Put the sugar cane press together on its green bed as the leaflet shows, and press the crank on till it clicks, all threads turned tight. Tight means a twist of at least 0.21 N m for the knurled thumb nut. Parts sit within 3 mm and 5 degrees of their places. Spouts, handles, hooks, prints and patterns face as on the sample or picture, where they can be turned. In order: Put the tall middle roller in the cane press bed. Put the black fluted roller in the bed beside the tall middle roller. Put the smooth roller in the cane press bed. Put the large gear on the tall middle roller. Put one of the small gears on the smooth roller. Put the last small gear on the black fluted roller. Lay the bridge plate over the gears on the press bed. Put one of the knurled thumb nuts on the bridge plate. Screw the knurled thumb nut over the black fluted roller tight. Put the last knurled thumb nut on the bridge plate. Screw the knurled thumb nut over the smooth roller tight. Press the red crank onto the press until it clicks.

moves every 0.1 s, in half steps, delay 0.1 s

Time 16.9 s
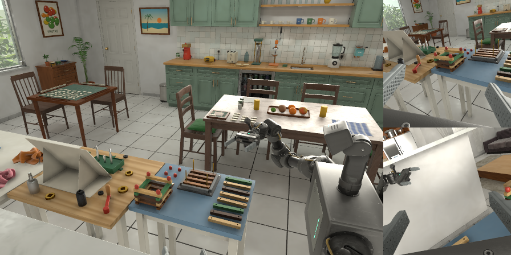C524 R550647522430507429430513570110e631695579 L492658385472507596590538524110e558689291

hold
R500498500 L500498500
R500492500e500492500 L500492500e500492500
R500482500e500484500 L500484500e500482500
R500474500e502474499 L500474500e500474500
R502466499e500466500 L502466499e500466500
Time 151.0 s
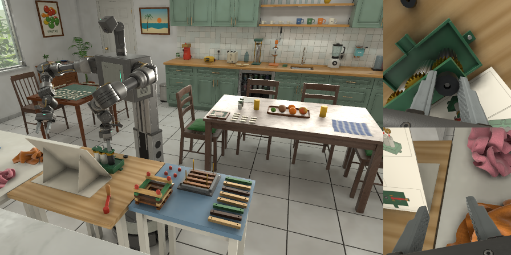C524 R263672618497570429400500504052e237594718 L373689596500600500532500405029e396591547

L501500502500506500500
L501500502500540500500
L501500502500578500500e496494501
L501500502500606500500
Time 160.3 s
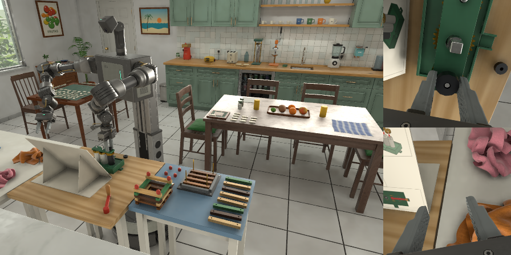C524 R263672618497570429400500504052e237594718 L373690596500600500557500582028e394588548

L498498501498624501500e491490504
L499498503498622501500
L501498502498624501500
L501498502500622500500
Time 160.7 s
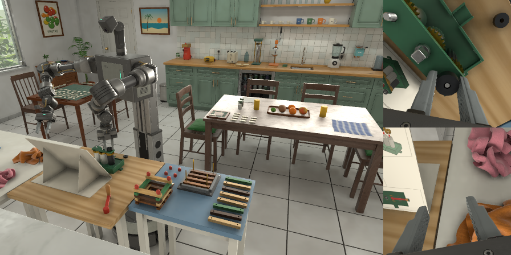C524 R263672618497570429400499504052e237594718 L373690595500600500599500513028e393587548

L501498502500616500500
L501498502500604500511e498496501
L501498502500566500500
L501498502500528500500
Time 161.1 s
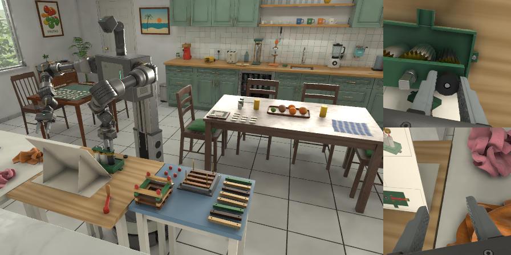C524 R263672618497570429400500504052e237594718 L373690596500600500581500442035e393586548

L500498500500506500500
hold
hold
hold
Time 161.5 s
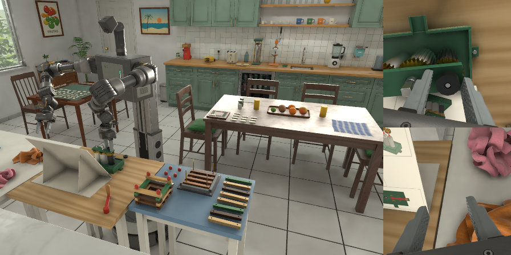C524 R263672618497570429400500504052e237594718 L373689596500600500577500437039e393586548

hold
L501500502500460500500
L501500502500418500500
L500500500500390500500e500502500
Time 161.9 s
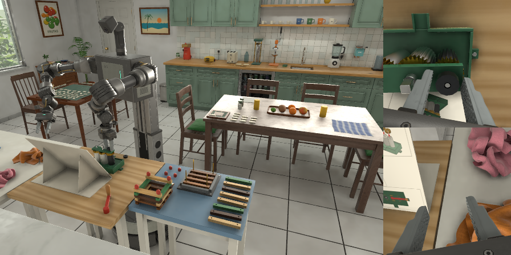C524 R263672618497570429400500504052e237594718 L373689596500600500591500458039e393587548

L502500499500382500500
L500500500500380500500
L500500500501378502500e504504500
L500500500501378502500
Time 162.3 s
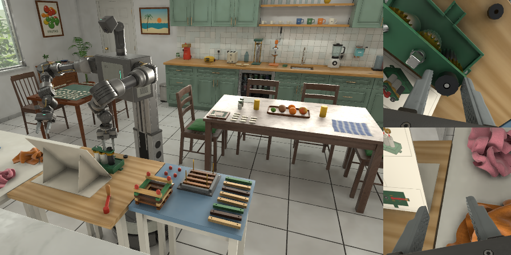C524 R263672618497570429400500504052e237594718 L373689596500600500593500537039e394588548

L500500500500376500500
L500500500500378500500e500504500
L500500500500378500500
L500500500500376500500e501500497
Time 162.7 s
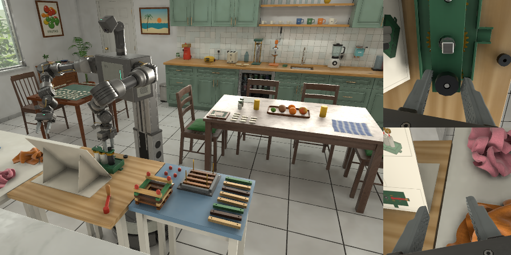C524 R263672618497570429400500504052e237594718 L373689596500600500535500594039e394588548

L500500500500376500500
L502498499500378500500
L503500501500378500500e502504499
L501500502500378500500
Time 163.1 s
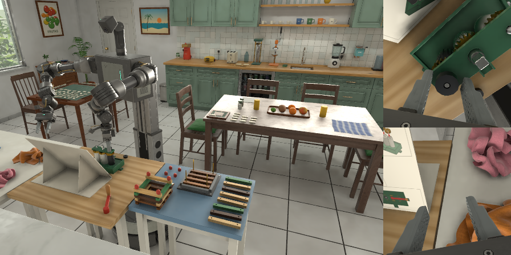C524 R263672618497570429400500504052e237594718 L373689596500600500454500589039e395589548

L500500500500378500500
L500500500500376500500e500500500
L500500500500376500500
L500500500500376500500
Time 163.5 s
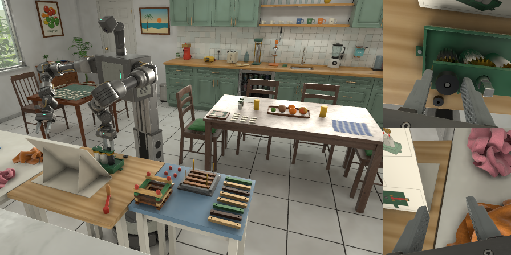C524 R263672618497570429400500504052e237594718 L373689596500600500403500525039e395589548

L500500500500378500500
L500500500500378500500e500502500
L500500500500378500500
L500500500500378500500
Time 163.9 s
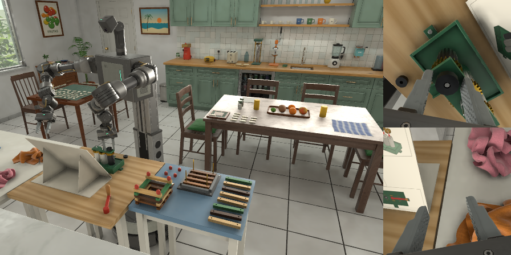C524 R263672618497570429400500504052e237594718 L373689596500600500416500446039e395590547

L500498500500376500500e502502499
L500500500500376500500
L500500500500378500500
L500500500500384500500e502504499
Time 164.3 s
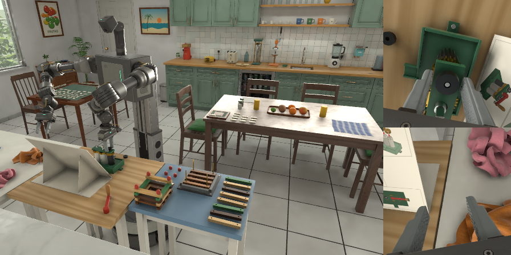C524 R263672618497570429400500504052e237594718 L373689596500600500484500401039e396591547

L502500499500396500500
L503500501500434500500
L501500502500472500500
hold
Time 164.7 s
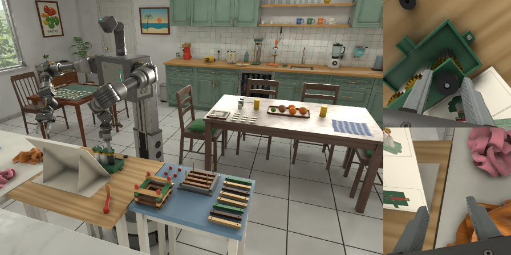C524 R263672618497570429400500504052e237594718 L373689596500600500532500405039e396592547

L500500500500500500460
hold
hold
hold
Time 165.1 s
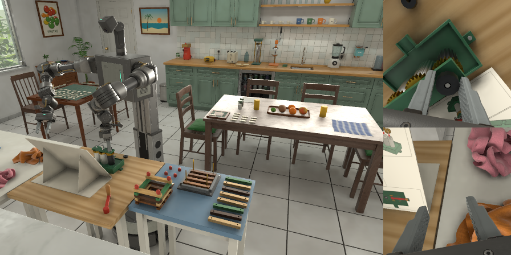C524 R263672618497570429400500504052e237594718 L373689596500600500532500405029e396592547

hold
hold
L500500500501506502500
L500500500500540500500e496494501
L500500500500578500500
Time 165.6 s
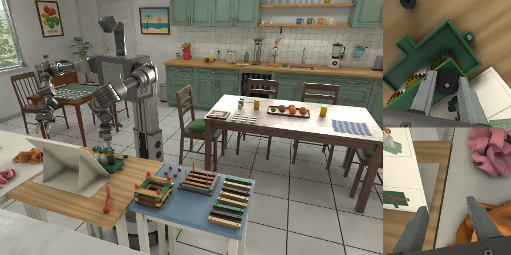C524 R263672618497570429400500504052e237594718 L373689596500600500524500403029e396591547

L500500500500606500500
L500500500500616500500
L500500500500622500500e495494504
L500500500500622500500
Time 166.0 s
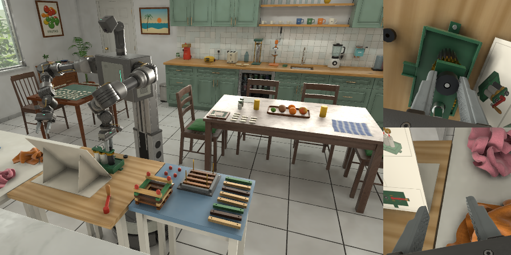C524 R263672618497570429400500504052e237594718 L373689596499600500450500413029e396591547

L500498500500624500500
L500498500500624500500
L500498500500624500500e496492501
L500498500500624500500
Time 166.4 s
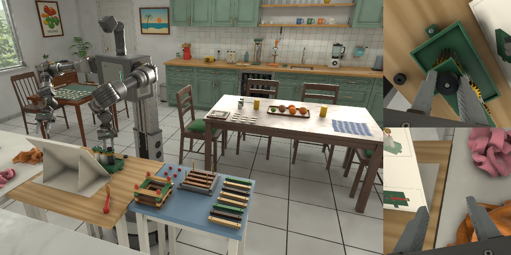C524 R263672618497570429400500504052e237594718 L373689596499600500402499479029e396590547

L500498500500624500500
L500498500498624501500
L500498500498622501500e491492506
L500498500498624501500
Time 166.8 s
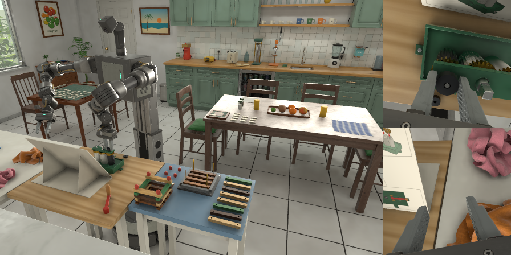C524 R263672618497570429400500504052e237594718 L373690596499600500419499558029e395589548

L500498500498622501500
L500498500498622501500
L500498500498622501500e493494505
L500498500497624499500
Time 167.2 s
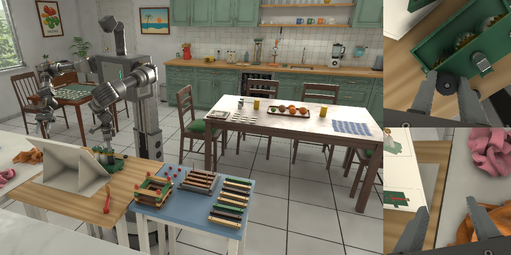C524 R263672618497570429400500504052e237594718 L373690596499600500488500599029e395589548

L500498500497624499500
L500498500498622501500
L500498500500624500500e496492501
L500498500500624500500
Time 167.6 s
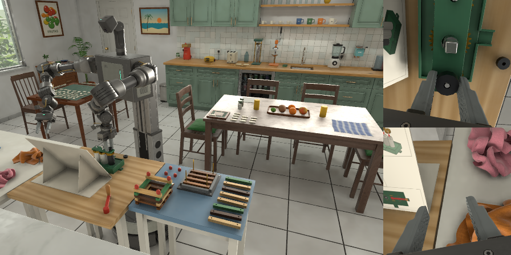C524 R263672618497570429400500504052e237594718 L373690596500600500566500575029e394588548

L500498500500624500500
L500498500498622501500
L500498500498624501500e494494502
L500498500500622500500
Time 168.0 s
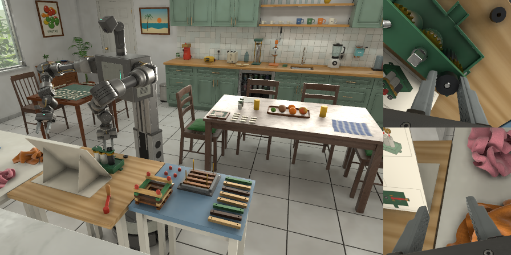C524 R263672618497570429400500504052e237594718 L373690596500600500600500502029e394587548

L500498500500616500500
L500498500500604500510e495492504
L500498500500568500500
hold
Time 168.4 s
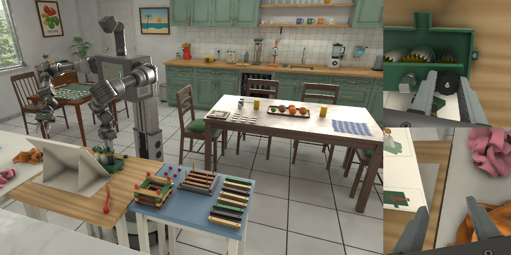C524 R263672618497570429400500504052e237594718 L373690595500600500579500439038e393586548

L501498502
hold
hold
hold
L500500500500462500500
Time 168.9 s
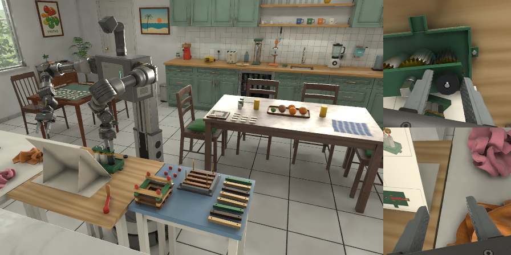C524 R263672618497570429400500504052e237594718 L373689596500600500578500437039e393586548

L500500500500422500500
L500500500500392500500
L500500500500382500500
L502500499500378500500e502502499
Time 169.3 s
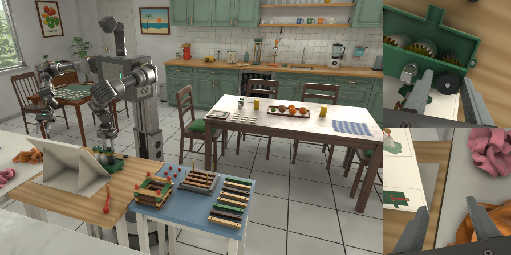C524 R263672618497570429400500504052e237594718 L373689596500600500600500495039e394587548

L500500500500376500500
L500500500500376500500
L500500500500378500500e500500500
L500500500500378500500
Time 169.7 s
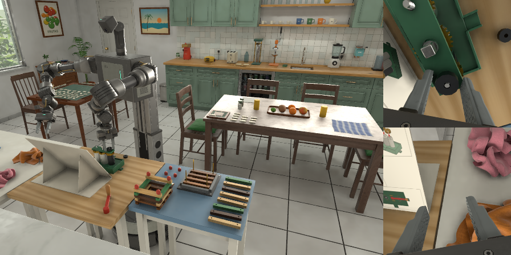C524 R263672618497570429400500504052e237594718 L373689596500600500571500570039e394588548

L500500500498376501500
L501500502500376500500
L500498500500378500500e502502499
L502500499500376500500
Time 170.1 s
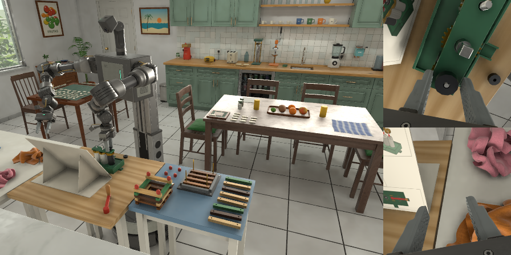C524 R263672618497570429400500504052e237594718 L373689596500600500496500600039e395588548

L502500499500376500500
L501500502500376500500e500502500
L500500500500378500500
L500500500500378500500
